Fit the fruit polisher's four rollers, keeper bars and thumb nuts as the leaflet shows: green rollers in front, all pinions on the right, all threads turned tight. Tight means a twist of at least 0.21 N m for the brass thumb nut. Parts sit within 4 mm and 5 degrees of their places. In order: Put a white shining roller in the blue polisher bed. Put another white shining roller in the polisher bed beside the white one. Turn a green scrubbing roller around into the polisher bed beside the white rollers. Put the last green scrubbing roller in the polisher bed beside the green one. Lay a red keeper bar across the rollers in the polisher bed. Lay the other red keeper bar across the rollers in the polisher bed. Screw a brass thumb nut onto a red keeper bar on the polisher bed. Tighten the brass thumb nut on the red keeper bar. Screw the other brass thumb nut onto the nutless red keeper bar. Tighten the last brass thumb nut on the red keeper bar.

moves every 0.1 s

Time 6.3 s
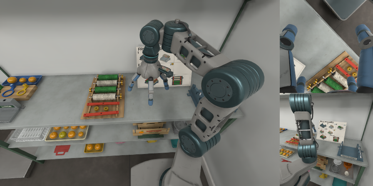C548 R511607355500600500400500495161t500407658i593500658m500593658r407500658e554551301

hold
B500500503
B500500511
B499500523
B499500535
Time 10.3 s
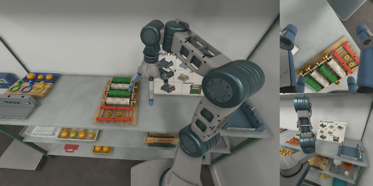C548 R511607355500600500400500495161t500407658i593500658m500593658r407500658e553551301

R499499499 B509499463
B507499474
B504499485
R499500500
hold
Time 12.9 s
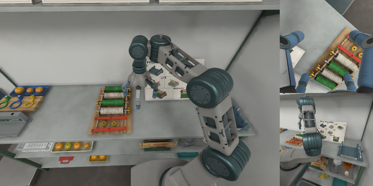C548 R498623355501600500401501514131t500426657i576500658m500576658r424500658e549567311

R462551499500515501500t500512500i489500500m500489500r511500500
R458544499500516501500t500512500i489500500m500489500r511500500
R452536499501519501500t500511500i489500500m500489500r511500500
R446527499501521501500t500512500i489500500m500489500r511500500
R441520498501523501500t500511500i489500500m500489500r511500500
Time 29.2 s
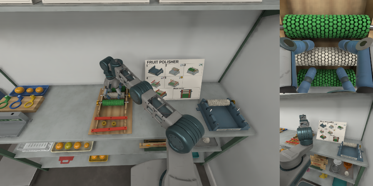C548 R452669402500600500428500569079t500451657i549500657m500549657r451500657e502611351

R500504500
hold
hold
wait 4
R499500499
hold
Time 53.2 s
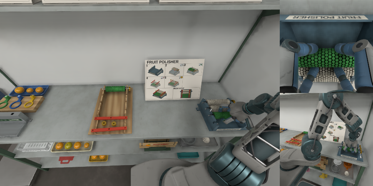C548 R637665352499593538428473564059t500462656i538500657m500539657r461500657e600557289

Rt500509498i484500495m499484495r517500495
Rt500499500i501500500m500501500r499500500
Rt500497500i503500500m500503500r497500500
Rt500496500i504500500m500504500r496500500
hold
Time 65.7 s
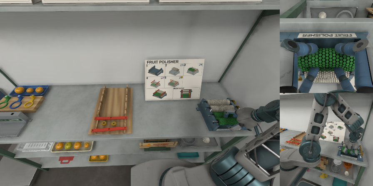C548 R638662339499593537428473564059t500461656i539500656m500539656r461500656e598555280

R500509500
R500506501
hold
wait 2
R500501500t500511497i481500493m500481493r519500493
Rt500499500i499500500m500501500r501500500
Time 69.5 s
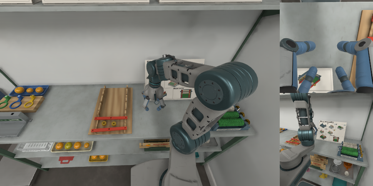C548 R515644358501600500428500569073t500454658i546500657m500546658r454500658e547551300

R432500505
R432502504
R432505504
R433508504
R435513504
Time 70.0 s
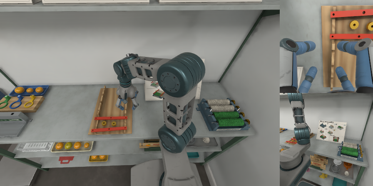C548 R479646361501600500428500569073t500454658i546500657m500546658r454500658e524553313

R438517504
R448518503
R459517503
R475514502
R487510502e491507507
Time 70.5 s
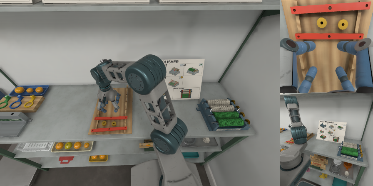C548 R454655362501600500428501569073t500454658i546500657m500546658r454500658e504559320

R496505501
hold
R500500500
hold
R501501500t500507500i494500500m500494500r506500500
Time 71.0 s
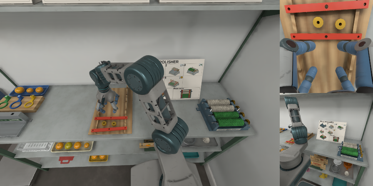C548 R452657363500600501428500569073t500454658i546500657m500546658r454500658e503560321

R501505495t500513500i488500500m500488500r512500500
R500510490t500513500m500488500r512500500
R500516485499500500500t500506500i489500500m500489500r511500500
R501522482t500505500i495500500m500495500r506500500
R501524486i496500500m500496500r504500500
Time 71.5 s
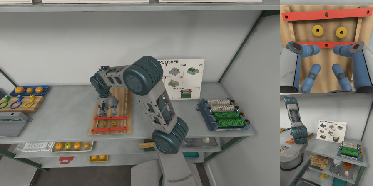C548 R453663357500600500428500569046t500467658i532500657m500532658r468500658e502560320

R500523492t500506498i495500498m500494498r506500498
R500519497t500501500i499500500m500499500r501500500
R500514500i499500500
R500508502m500501501
R500504503
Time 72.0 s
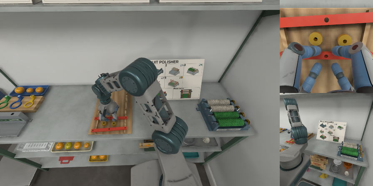C548 R452672355500600500428500569041t500470658i530500657m500530657r470500657e499563322

R500502503
hold
hold
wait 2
R501501500
hold
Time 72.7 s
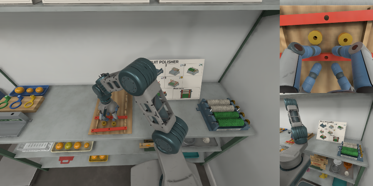C548 R453673356500600500428500569041t500470658i530500657m500530658r470500658e498563323

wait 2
Rt500511500i489500501m500489500r511500500
Rt500510496i487500495m500485494r515500494
Rt500520490i473500486m500471485r529500485
Rt500518490i473500484m500472484r528500484
R500500500t500515493i477500488m500478489r523500488
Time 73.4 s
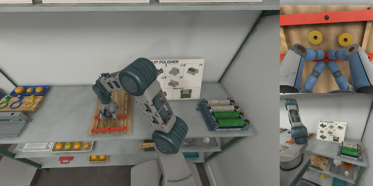C548 R453673356500600500428500569018t500481654i520500654m500518654r482500654e498563323

Rm500480490
Rt500513494i478500488m500479488r521500488
Rt500514493i477500487m500478487r522500487
Rt500515492i476500486m500477486r523500486
R500500500t500516492i475500485m500476485r524500485
R500498500m500475485r525500485
R500490500t500517491i473500484m500474484r526500484
R500480500i472500483m500473483r527500483
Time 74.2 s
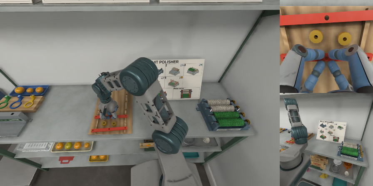C548 R453670356500600500428500569018t500481655i519500655m500517655r482500655e499562322

R505471500500502500500t500518490i471500482m500472482r528500482
R513465500500503500500t500519490i470500481m500471481r529500481
R526463501500505500500t500520489i470500480m500470480r530500480
R539465501500508500500t500520488i469500479m500469479r531500479
R552470501500511500500
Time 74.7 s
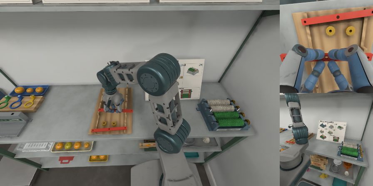C548 R465652356499600500435499576017t500481655i519500655m500517655r482500655e513555316

R561475502500513499500
R566481502500514499500
R568488502499515499500
R570493502499515500500
R571497502500515500500
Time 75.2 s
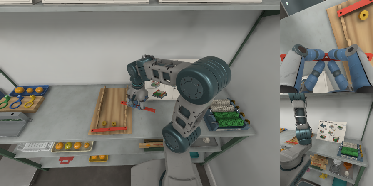C548 R501645357499600501457499590017t500481655i519500655m500517655r482500655e538551304

R571499502500515499500
R570500502499515499500
R570500502499515499500
R570500502500515499500
R570499502500515499500
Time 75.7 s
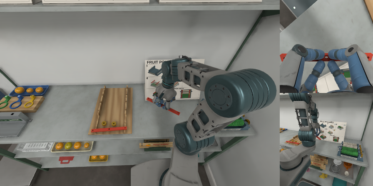C548 R538645358500600501483499599017t500481655i519500655m500517655r482500655e553551294

R570499502500515499500e520501492
R570500502500515499500
R570500502500515500500
R569500502500515500500
R570500502500515499500
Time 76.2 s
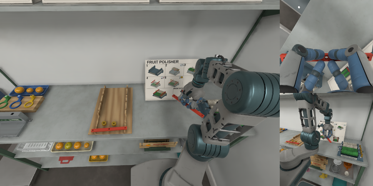C548 R576644358499600500511500599017t500481655i519500655m500517655r482500655e563551292

R570500502500515499500
R570499502500515499500
R570499503501515499500
R570500503501515499500
R569500502500515499500
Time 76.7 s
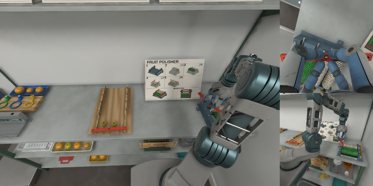C548 R613644359499600500538500592017t500481655i519500655m500517655r482500655e576552301

R569499503500515499500
R570498503501515499500
R570497503501515499500
R566498503500515499500
R560500503500513499500
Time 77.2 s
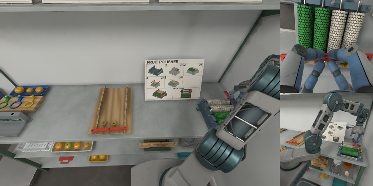C548 R649643360499600500562501579017t500481655i519500655m500517655r482500655e597561310

R549503503501511499500
R535507502501508499500
R521508502500504499500
R508508503
R501506502
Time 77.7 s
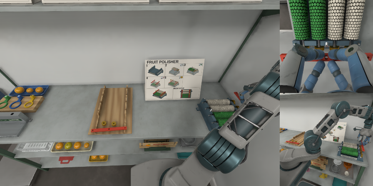C548 R663647360499600500569501572017t500481655i519500655m500517655r482500655e608571315

R499502501501500499500
hold
hold
hold
R497502500
R495505500
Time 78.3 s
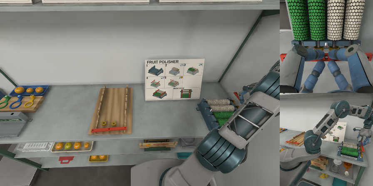C548 R663648360500600501569499572017t500481655i519500655m500517655r482500655e608570314

R492509500500501500500
R491512500
R494513500
R497513500
R498513500
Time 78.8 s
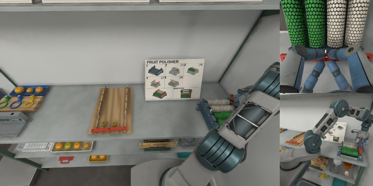C548 R659654360500600501570499572017t500481655i519500655m500517655r482500655e606570315

R499513500
R500512500
R500511500
R500508500
R500505500
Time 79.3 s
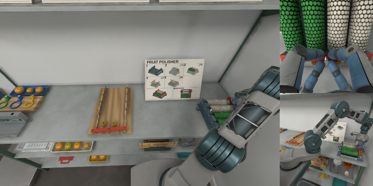C548 R659660360500600500570500572017t500481655i519500655m500517655r482500655e607571316

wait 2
R499502501m500470479r530500479
Rt500514493i477500486m500478486r523500486
Rt500503499i493500497m500494497r506500497
Rt500494502i505500502m500507502r493500502
Rt500493503i507500503m500509503r491500503
Rt500491503i509500503m500510503r490500503
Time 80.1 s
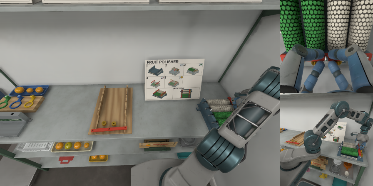C548 R660660361500600501570499572022t500480655i519500655m500521656r479500656e608571316

Rt500491503i510500503
Rt500491503i511500503m500502500r498500500
Rt500491504i511500504
Rt500491503i512500504
Rt500490504r501500500
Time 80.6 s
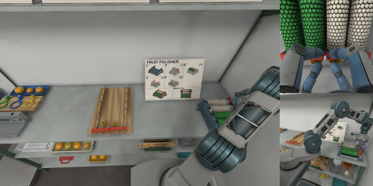C548 R660660361501600501570499572030t500477656i522500656m500526657r473500657e607571316

Rt500490503i513500504
Rt500489503i513500505
Ri514500505
R497505499t500489503
Rt500490504i514500505
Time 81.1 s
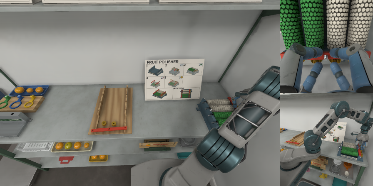C548 R660659361501600501570499571032t500475657i524500656m500526657r474500657e607571316

Rt500490504i514500505
hold
Rt500490504i514500505
Ri514500504
R496505499t500490503i515500504
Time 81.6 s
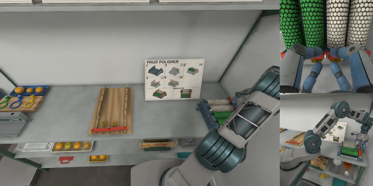C548 R660659361501600501570498571033t500475658i525500657m500526657r474500657e608571316

R496502499
R496496499t500490503i514500504
R495487500
R492479500499498500500t500496501i502500501e494491494
R482474500500496500500t500506498i491500498e487485491
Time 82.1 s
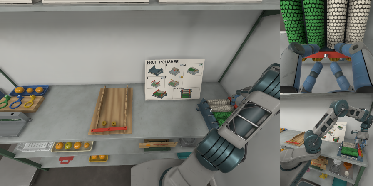C548 R658654360500600500569500572042t500465661i538500661m500526657r474500657e606569314

R469475498500493500500t500509497i488500497e477480489
R453481500500489500500i490500497e468477487
R441487500499487500500
R434492498499486501500
R431495498500485501500
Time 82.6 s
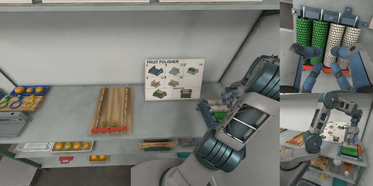C548 R633645360501600501554499584034t500474658i527500658m500526657r474500657e588557307

R429498498500484501500
R429499498499484501500
R429500498499484501500
R429500498499484501500
R429500498499484501500
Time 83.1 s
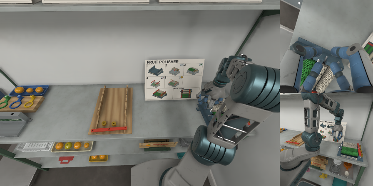C548 R595644359501600501527499596034t500474658i527500658m500526657r474500657e569551297

R429500498499484500500
R429500497500484500500e483499487
R430500496500484501500
R431500495499485501500
R429501496499485501500
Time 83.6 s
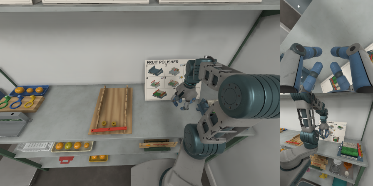C548 R558644358501600501498499600034t500474658i527500658m500526657r474500657e559551291

R429501495499484501500
R430500493500484501500
R431500492500484501500
R430500491500484501500
R431500490499484501500
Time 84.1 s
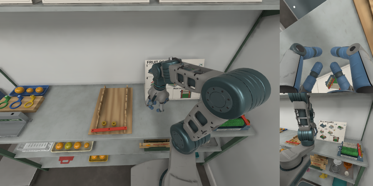C548 R521645354501600501469500595034t500474658i527500658m500526657r474500657e550551294

R431500489499484501500
R431500488500484501500
R431502486500485501500
R432505486500485501500
R434509486500485501500
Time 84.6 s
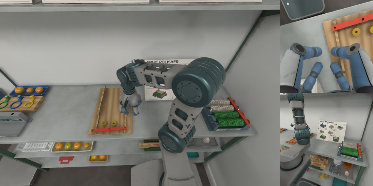C548 R484646347501600500444500583034t500474658i527500658m500526657r474500657e533551303

R435514486500485500500
R440517487500486500500
R450518489500488501500
R463517492501491502500
R478513495501495501500
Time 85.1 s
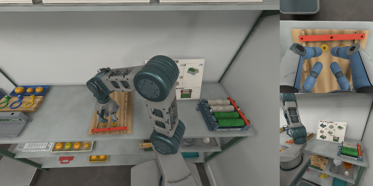C548 R455654341501600500426501567034t500474658i527500658m500526657r474500657e509554309

R489508498500497501500
hold
hold
R501500501
hold
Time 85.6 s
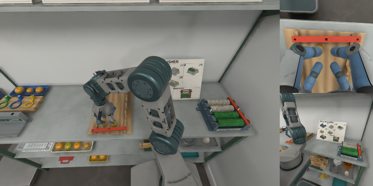C548 R452656341500600500424500565034t500474658i527500658m500526657r474500657e507555310

R501502498t500496500i503500500m500504500r496500500
R501507493
R501515488
R502522483
R502526483
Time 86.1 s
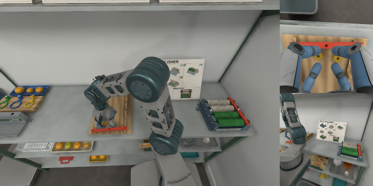C548 R453662336500600500424500565041t500470658i529500658m500530657r470500657e505555309

R502525489
R501522496
R500515499
R500509499
hold
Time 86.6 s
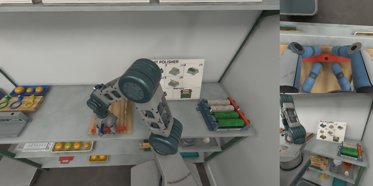C548 R453672333500600500424500565041t500470658i530500658m500530657r471500657e500557311

hold
hold
R500500499
R500500498r498500501
R501500496
R501500494
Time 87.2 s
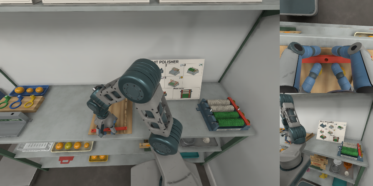C548 R453672332500600500424500565042t500470658i530500658m500530657r470500658e500557310

R501500494
R500500496
hold
hold
R500500502r501500499
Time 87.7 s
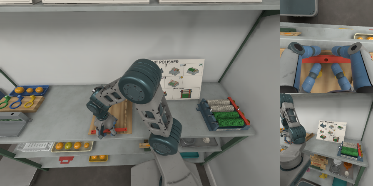C548 R453672330500600500424500565042t500470658i530500658m500530657r469500658e500557309

R500500504
R500502504
R500503502
hold
hold
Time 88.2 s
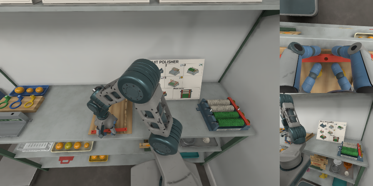C548 R453673332500600500424500565042t500470658i530500658m500530657r470500657e500557310

hold
Rt500511499i494500499m500489500r511500500
hold
Rt500506500i494500500m500493500
Rt500499500i495500500m500500499r499500500
Rt500506497i494500497m500491496r508500496
Rt500515493i481500490m500478489r522500489
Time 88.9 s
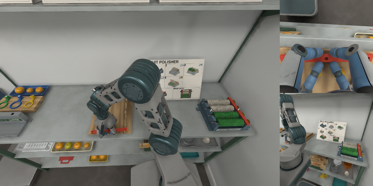C548 R453673332500600500424500565026t500477657i524500657m500523657r477500657e500557310

Rt500523488i470500482m500467481r533500480
Rt500523487i469500480m500466479r534500478
Rt500518490i474500484m500472482r528500482
hold
Rm500473483r527500483
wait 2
R500500500t500517491i475500485m500474484r526500484
R500496500
R500486500
